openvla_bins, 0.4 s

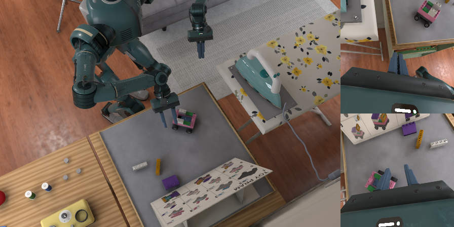R 0 39 1390, 23 88 41, -93 32 -18, 38. L 147 -274 1537, 10 91 40, -99 14 -7, 3. Base. Camera 1391, 1 -44 -90

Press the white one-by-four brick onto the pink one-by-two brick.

108 154 120 129 103 76 86 128 128 128 128 128 128 15 128 128 128
